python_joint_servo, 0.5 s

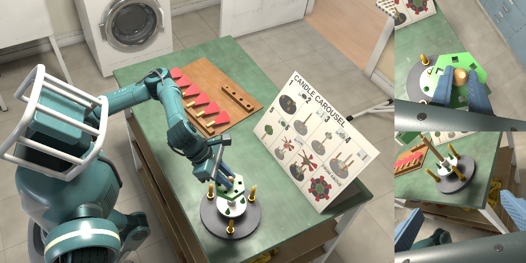R joints -29 53 67 126 -63 84 -11, 318 -363 215, 57 65 -50, 58 -75 -31, 110. L joints 105 3 -74 93 -109 86 59, 463 -130 285, 55 -32 -77, -51 -86 -1, 20. Torso joints 339. Base. Camera 224 -644 1180, 17 61 -77, 96 -27 0
right.servo_j([-0.513, 0.924, 1.167, 2.208, -1.102, 1.460, -0.200])
right.gripper.move(0.110)
left.servo_j([1.827, 0.051, -1.286, 1.615, -1.902, 1.505, 1.031])
left.gripper.move(0.020)
torso.move(0.339)
base.move(0.000, 0.000, 0.000)

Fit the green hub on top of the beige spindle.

left.servo_j([1.785, 0.160, -1.288, 1.625, -1.905, 1.467, 0.941])
left.gripper.move(0.000)
